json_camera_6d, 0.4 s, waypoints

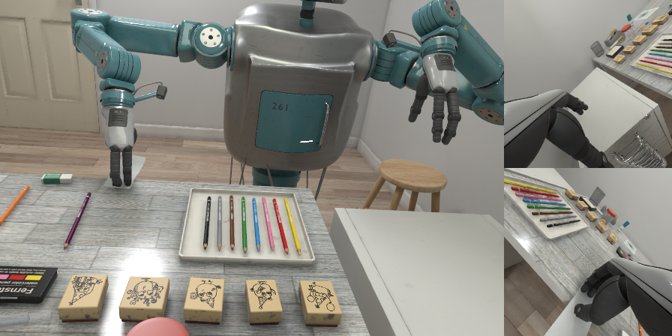R -258 15 776, -10 87 48, 15 50 -86, 23, tips 15 27 124, 21 64 125, 4 66 125. L 343 -83 750, -9 90 42, -5 -43 90, 96, tips 15 12 123, 21 -106 124, 4 -106 125. Camera 380, 9 -90 -42
{"right": {"position": [-0.258, 0.015, 0.776], "rotation": [0.983, 0.013, 0.182, 0.152, 0.495, -0.855], "gripper": 0.023, "thumb": [0.015, 0.027, 0.124], "index": [0.021, 0.064, 0.125], "middle": [0.004, 0.066, 0.125]}, "left": {"position": [0.343, -0.083, 0.750], "rotation": [-0.995, -0.054, -0.086, -0.054, -0.428, 0.902], "gripper": 0.096, "thumb": [0.015, 0.012, 0.123], "index": [0.021, -0.106, 0.124], "middle": [0.004, -0.106, 0.125]}}

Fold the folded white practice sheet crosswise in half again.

{"right": {"position": [-0.259, 0.020, 0.775], "rotation": [0.983, 0.016, 0.183, 0.154, 0.474, -0.867], "gripper": 0.026, "thumb": [0.015, 0.027, 0.124], "index": [0.021, 0.068, 0.125], "middle": [0.005, 0.067, 0.126]}, "left": {"position": [0.343, -0.082, 0.750], "rotation": [-0.995, -0.054, -0.086, -0.054, -0.429, 0.902], "gripper": 0.096, "thumb": [0.015, 0.012, 0.123], "index": [0.021, -0.106, 0.124], "middle": [0.004, -0.106, 0.125]}}
